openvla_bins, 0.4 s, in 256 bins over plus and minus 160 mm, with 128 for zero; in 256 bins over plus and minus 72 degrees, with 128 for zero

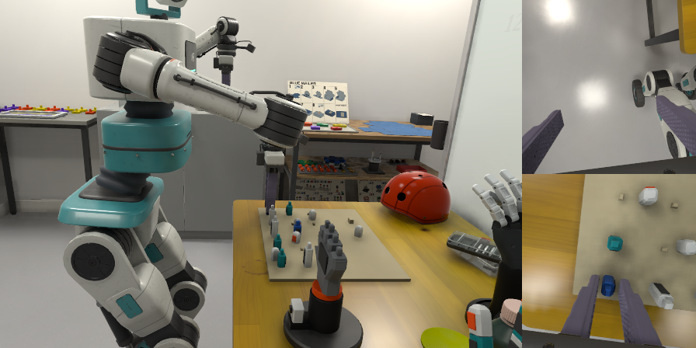R 25 90 1064, -5 96 29, 8 29 -95, 28. L -126 -250 1334, -5 96 29, 5 29 -95, 128. Base. Camera 432, 5 -96 -29

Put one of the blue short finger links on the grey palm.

128 131 129 128 128 128 0 128 128 128 128 128 128 255 128 128 128
